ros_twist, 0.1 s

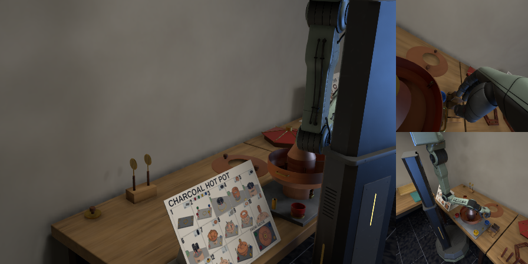R 351 -320 207, 5 -9 -99, 99 -16 6, 19, tips 19 37 149, 31 75 150, 8 75 150, -13 48 80. Base. Camera -879 1102 872, 79 -52 -34, -54 -84 2

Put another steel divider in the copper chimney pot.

twist: {linear: {x: 0.227, y: -0.128, z: -0.033}, angular: {x: -0.19, y: -0.02, z: 0.57}}
gripper: {position: 0.019}
thumb: {thumb_x: 0.000, thumb_y: 0.000, thumb_z: 0.000}
index: {index_x: 0.000, index_y: 0.000, index_z: 0.000}
middle: {middle_x: 0.000, middle_y: 0.000, middle_z: 0.000}
ring: {ring_x: 0.000, ring_y: 0.000, ring_z: 0.000}
cmd_vel: {linear: {x: 0.000, y: 0.000}, angular: {z: 0.00}}
